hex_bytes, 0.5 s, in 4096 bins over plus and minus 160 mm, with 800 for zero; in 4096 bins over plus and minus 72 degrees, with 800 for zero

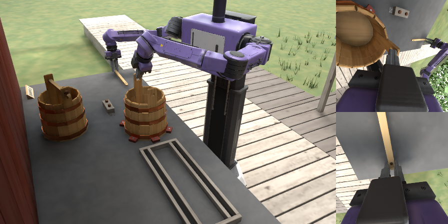R -331 768 1764, 10 98 -19, -90 0 -44, 15. L -121 549 1203, -23 85 47, -37 -52 77, 0. Base. Camera 1595, 1 52 85, 100 -1 0

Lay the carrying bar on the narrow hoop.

C5E8B85D47F68077FEFFE800800800800800800FFF800800800
